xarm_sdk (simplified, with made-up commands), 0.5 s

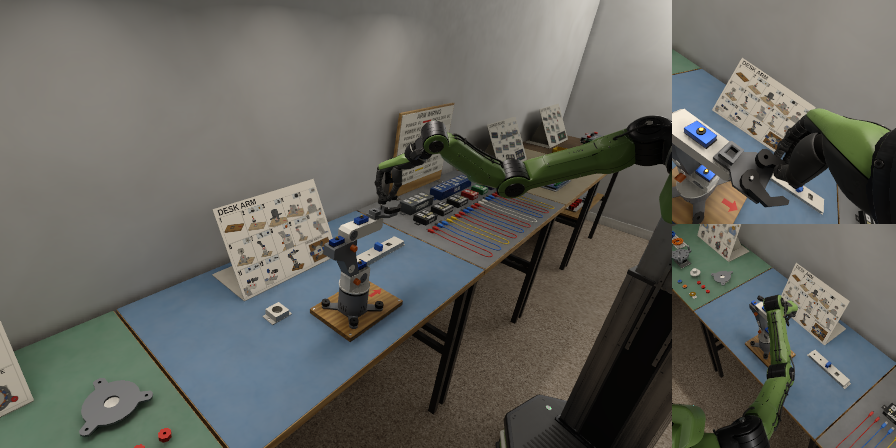R 604 -553 354, 8 2 -100, 33 -94 1, 7, tips 15 34 124, 24 56 126, 7 56 125, -10 43 56. Base. Camera 1311 309 826, -47 -75 -46, -86 50 6
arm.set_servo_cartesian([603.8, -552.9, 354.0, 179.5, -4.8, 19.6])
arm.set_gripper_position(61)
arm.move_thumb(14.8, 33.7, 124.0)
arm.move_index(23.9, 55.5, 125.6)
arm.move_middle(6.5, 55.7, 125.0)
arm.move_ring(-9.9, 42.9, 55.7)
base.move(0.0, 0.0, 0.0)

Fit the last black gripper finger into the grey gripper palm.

arm.set_servo_cartesian([604.3, -552.7, 346.6, 179.5, -4.9, 19.7])
arm.set_gripper_position(0)
arm.move_thumb(16.8, 50.5, 118.1)
arm.move_index(22.0, 46.5, 122.3)
arm.move_middle(5.3, 48.7, 121.2)
arm.move_ring(-9.8, 42.1, 56.2)
